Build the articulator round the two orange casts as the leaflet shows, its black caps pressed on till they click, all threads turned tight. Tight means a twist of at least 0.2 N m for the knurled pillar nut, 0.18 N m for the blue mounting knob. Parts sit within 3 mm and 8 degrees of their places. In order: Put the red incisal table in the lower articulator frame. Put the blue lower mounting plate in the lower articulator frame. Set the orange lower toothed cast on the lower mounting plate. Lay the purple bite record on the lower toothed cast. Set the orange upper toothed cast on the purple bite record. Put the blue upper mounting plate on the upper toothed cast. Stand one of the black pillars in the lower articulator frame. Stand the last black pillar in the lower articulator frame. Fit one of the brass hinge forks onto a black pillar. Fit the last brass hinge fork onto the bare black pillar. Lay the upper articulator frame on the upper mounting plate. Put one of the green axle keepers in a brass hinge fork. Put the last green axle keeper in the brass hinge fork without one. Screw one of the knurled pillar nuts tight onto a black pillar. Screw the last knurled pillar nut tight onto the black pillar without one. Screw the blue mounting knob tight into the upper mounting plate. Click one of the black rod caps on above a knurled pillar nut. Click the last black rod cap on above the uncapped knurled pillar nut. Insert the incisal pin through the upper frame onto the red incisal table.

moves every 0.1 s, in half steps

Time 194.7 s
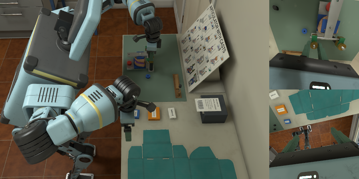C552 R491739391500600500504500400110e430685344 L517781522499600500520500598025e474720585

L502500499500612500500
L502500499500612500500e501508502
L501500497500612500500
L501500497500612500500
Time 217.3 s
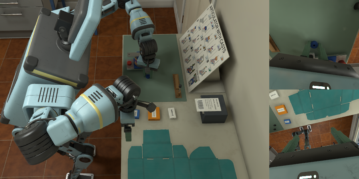C552 R491739391500600500504500400110e430686344 L513805510500600500405500531024e481722575

hold
L500500500500500500513
hold
hold
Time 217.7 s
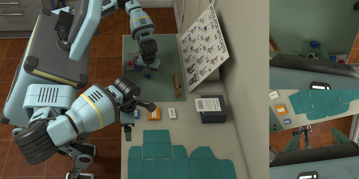C552 R491739391500600500504500400110e430686344 L513805510500600500405500531037e481722575

hold
L500490500500500500482
L500474500
L500448500
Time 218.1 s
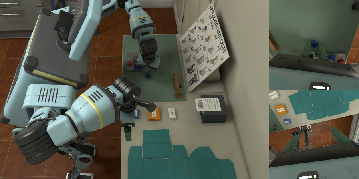C552 R491739391500600500504500400110e430686344 L513803510500600500405500531024e481720575

L499422498
L498404501
L495398508500500500492e474452512
L490406521500496500500e466454521
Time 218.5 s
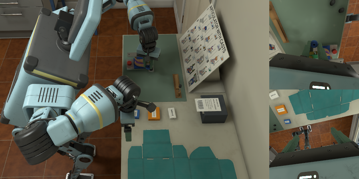C552 R491739391500600500504500400110e430686344 L513783511501600499405501531024e477712577

L481424541500494500500
L473452562500492500490
L464478582500490500500
L464502582501490502500
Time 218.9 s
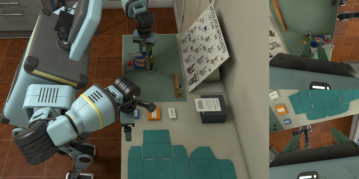C552 R491739391500600500504500400110e430686344 L508772521501600499403501526024e465708589

L472520568501492502500
L482528542501494502500
L493528519e490528521
L498520504e501522509
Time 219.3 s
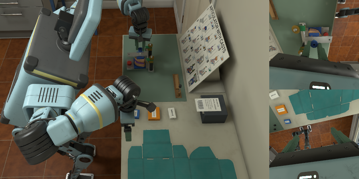C552 R491739391500600500504500400110e430686344 L503776533501600499402501521024e459714597

L500508500500500500500e500510504
hold
hold
hold
L502502499
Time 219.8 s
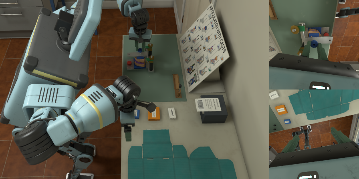C552 R491739391500600500504500400110e430686344 L502777533501600499402501521024e459715597

L502504499
L499508498
L499508498
L501508497
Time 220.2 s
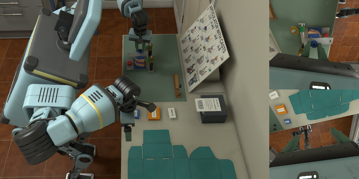C552 R491739391500600500504500400110e430686344 L502779533500600499402501521024e459716597

L501508497
L501510497
L500510500
L500508500
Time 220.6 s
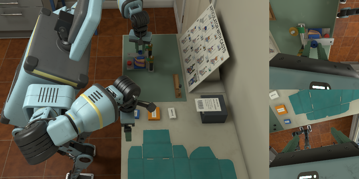C552 R491739391500600500504500400110e430686344 L503781533500600499402501521023e460716597

L500510500
hold
L500500500
hold
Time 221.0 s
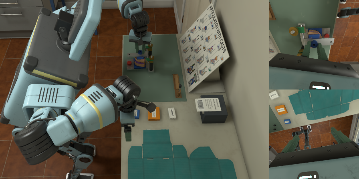C552 R491739391500600500504500400110e430686344 L503781533500600499402501521023e460717597

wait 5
L499500498
L499500498498500501500
L499502498
L497504499
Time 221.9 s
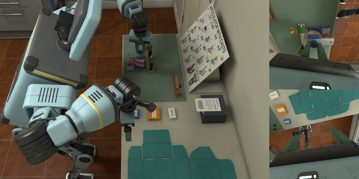C552 R491739391500600500504500400110e430686344 L503781533500600499402501521023e460717597

L497506499
L500508500
L500510500
L500500500500500500500
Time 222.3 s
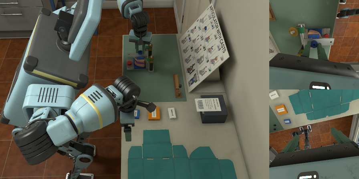C552 R491739391501600500504500400110e430686344 L503781533500600499402501521023e460717597

hold
hold
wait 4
L498500501501500502500
L498498501
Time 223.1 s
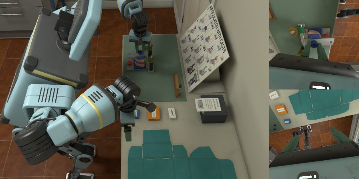C552 R491739391500600500504500400110e430686344 L502781533500600499402501521023e460717597

L498498501501500502500
L498500501501500502500
L498504501
L498506501
L498508501
L498510501
hold
L500500500
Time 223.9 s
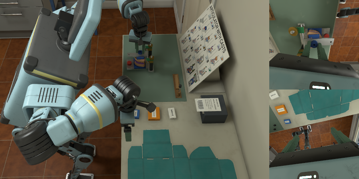C552 R491739391500600500504500400110e430686344 L502781533500600499402500521023e460717597

hold
hold
hold
hold
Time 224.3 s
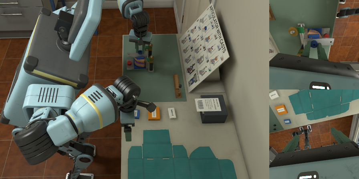C552 R491739391500600500504500400110e430686344 L502781533500600499402500521023e460717597

hold
L498500501
L497498499
hold
L497500499
L497502499
L497506499
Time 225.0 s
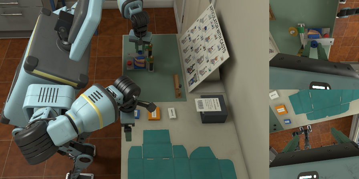C552 R491739391500600500504500400110e430686344 L502781533500600499402500521023e460717597

L497508499
L497510499
hold
L500500500
hold
L499500498500500500500
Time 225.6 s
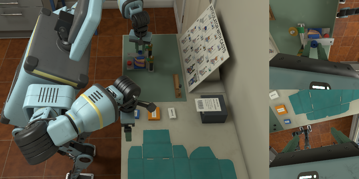C552 R491739391500600500504500400110e430686344 L502781533500600499402500521023e460717597

L497500499
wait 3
L497498499
hold
L498500501
L498502501
L497504499
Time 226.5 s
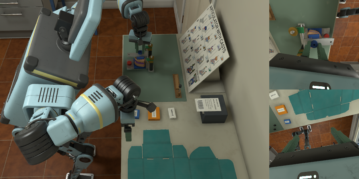C552 R491739391500600500504500400110e430686344 L502781533500600499402500521023e460717597

L497506499
L497510499
hold
L500500500
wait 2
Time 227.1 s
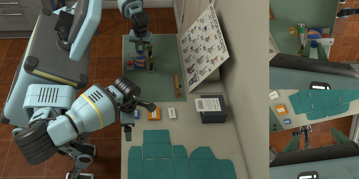C552 R491739391500600500504500400110e430686344 L502781533500600499402500521023e460717597

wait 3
L498500501
L498500504498500501500
hold
L499500503
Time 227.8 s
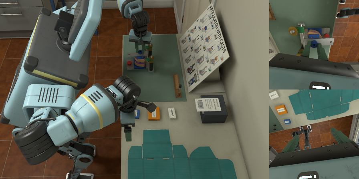C552 R491739391500600500504500400110e430686344 L502781533500600499402500521023e460718598

L499500503
hold
hold
hold
L498500501500500500510
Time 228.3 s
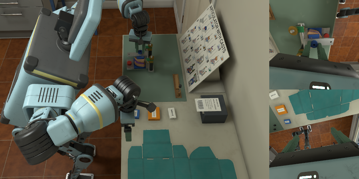C552 R491739391500600500504500400110e430686344 L502781533500600499402500521023e460718598

hold
hold
hold
L502502499500496500500
L502504499500492500500
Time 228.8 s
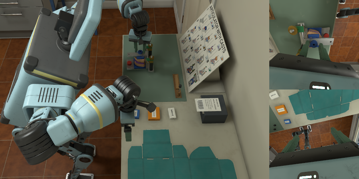C552 R491739391500600500504500400110e430686344 L502781533500600499402500520033e459718598

L500506500501488502500
L500506500503486501500
L500504500502488499467
hold
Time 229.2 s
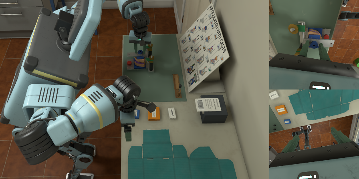C552 R491739391500600500504500400110e430686344 L502782533500600500401500511032e460718597

hold
hold
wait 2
L498508501
L498516501500504500500
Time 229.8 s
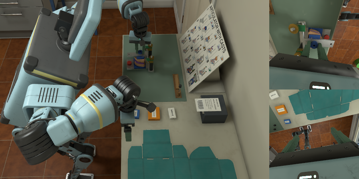C552 R491739391500600500504500400110e430686344 L502782533500600500401500510024e460718598

L498516501500524500500
L498516501501548502500
L498514501499578503500e503506498
L498514501499600503500e503506498
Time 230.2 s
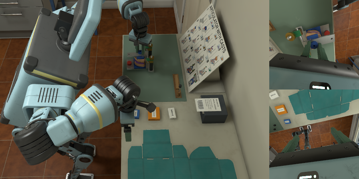C552 R491739391500600500504500400110e430686344 L502782533500600499415500553023e460719598

L498514501501610502500e503508501
L498514501501614502500
L498514501501614502500
L498514501501612502500
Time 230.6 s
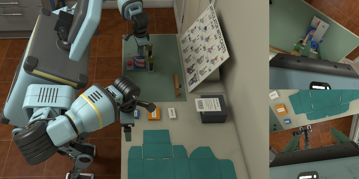C552 R491739391501600500504500400110e430686344 L502782533500600500482500598023e460720598

L498514501501614502500e505508497
L498514501501614502500e503506498
L498514501501614502500e503512501
L498514501501614502500e503512501
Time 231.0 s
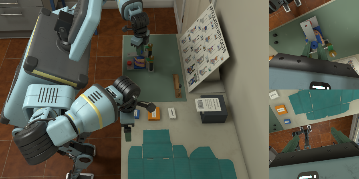C552 R491739391501600500504500400110e430686344 L502782533501600500562500578023e461722598

L498514501501614502500e501508502
L498514501502612503500e504512500
L498514501502612503500e504512500
L498514501501614502500e503508498
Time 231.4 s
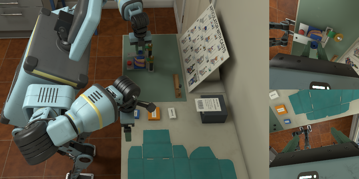C552 R491739391501600500504500400110e430686344 L502783533501600500600499506023e461723598

L498514501501614502500e499506503
L498514501501614502500
L498514501501614502500
L498514501501612502500
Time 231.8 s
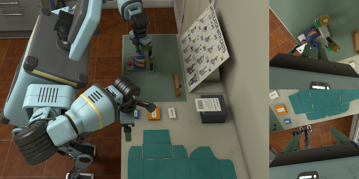C552 R491739391500600500504500400110e430686344 L502783533501600500570499429023e461725599

L498514501501612502500e502506499
L498514501501614502500e502506499
L498514501502614503500e501506502
L498514501502614503500e503510501
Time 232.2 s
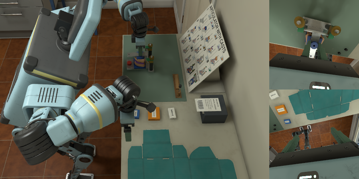C552 R491739391501600500504500400110e430686344 L502783533501600499493500400023e461725599

L498514501501614502500e501512502
L498514501501610502500e501512502
L498514501501590502500e502504499
L498512501501566502500e502504499
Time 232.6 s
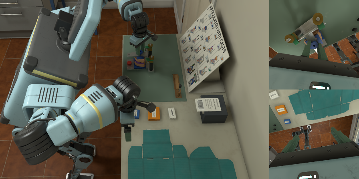C552 R491739391500600500504500400110e430686344 L502783533501600499429500430023e461726599

L498506501501536502500
L498498501
hold
L498498501
hold
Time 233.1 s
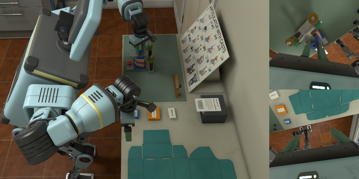C552 R491739391500600500504500400110e430686344 L502782533500600499422500437023e461726599

hold
L498498501501500502510
hold
hold
hold
